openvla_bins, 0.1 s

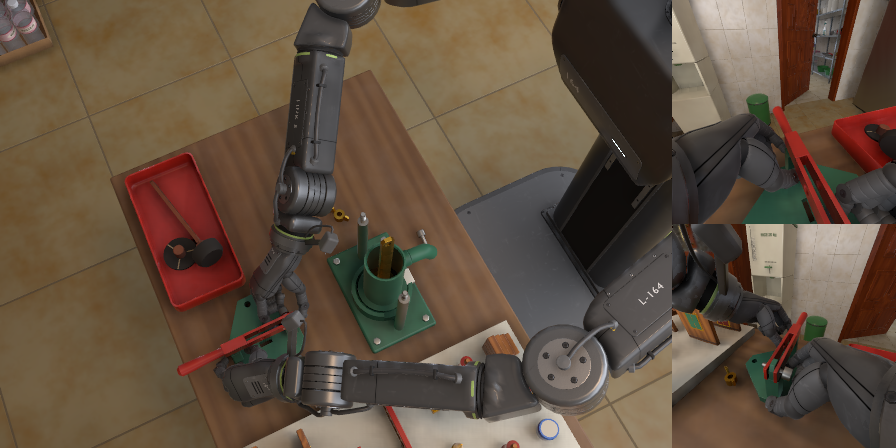R -72 143 1138, 30 81 51, -89 43 -16, 19, tips 13 18 104, 13 61 105, 5 37 62, -8 34 56, -18 33 50. L -145 196 1117, -26 -20 95, 89 -43 15, 14, tips 13 -22 105, 13 -60 105, 5 -36 62, -8 -34 55, -18 -32 50. Base. Camera 1148, -3 -39 -92

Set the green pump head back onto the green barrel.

128 128 128 128 128 128 43 128 130 128 128 126 128 128 128 128 128 128 128 128 128 128 128 128 129 128 128 128 27 128 127 128 128 130 128 128 128 128 128 128 128 128 128 128 128 128 128
